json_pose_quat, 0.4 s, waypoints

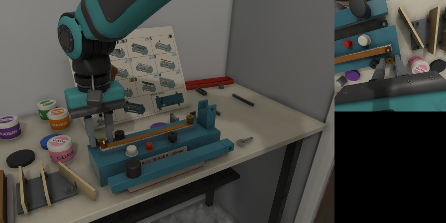R 547 321 65, 0 0 -100, -22 97 0, 27. Camera 33 313 379, 86 -24 -45, -27 -96 0
{"arm": {"position": [0.547, 0.321, 0.065], "rotation": [0.000, 0.112, -0.994, 0.002], "gripper": 0.027}}

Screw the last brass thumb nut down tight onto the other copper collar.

{"arm": {"rotation": [0.001, 0.117, -0.993, 0.002], "gripper": 0.000}}
